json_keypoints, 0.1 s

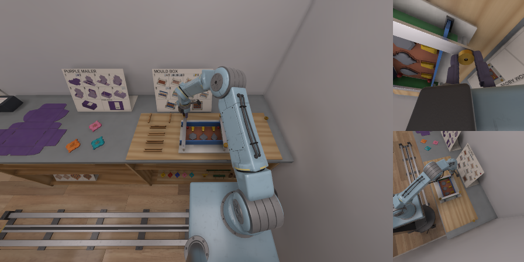R 610 252 93, 0 0 -100, 82 58 0, 26. Base. Head 0 54. Camera 13 184 741, 59 0 -81, 0 -100 0
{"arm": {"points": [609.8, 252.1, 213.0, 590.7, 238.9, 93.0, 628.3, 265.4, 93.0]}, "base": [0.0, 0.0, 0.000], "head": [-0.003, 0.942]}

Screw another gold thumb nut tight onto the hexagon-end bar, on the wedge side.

{"arm": {"points": [608.8, 254.1, 213.0, 592.0, 246.9, 93.0, 625.1, 261.4, 93.0]}, "base": [0.0, 0.1, 0.000]}
